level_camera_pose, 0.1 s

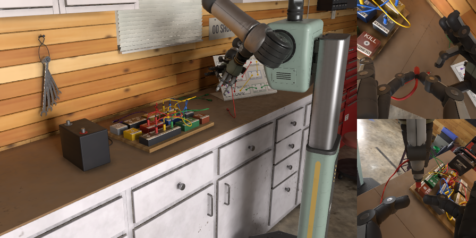R 234 455 1873, -29 44 -85, -87 -50 3, 21, tips 0 -20 129, 23 101 131, 0 18 130, -23 101 131. L 232 442 1822, -38 78 50, 30 -41 86, 5, tips 0 13 144, 23 -84 143, 0 -10 146, -23 -80 145. Base. Camera 658, -1 33 94, 100 2 0
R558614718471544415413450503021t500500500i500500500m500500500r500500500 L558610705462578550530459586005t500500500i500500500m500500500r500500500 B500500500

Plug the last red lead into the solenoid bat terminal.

R561620727473563427410457497020i500504497r500502498 L558610705462578550530459586000t500477488i500495496m500533478
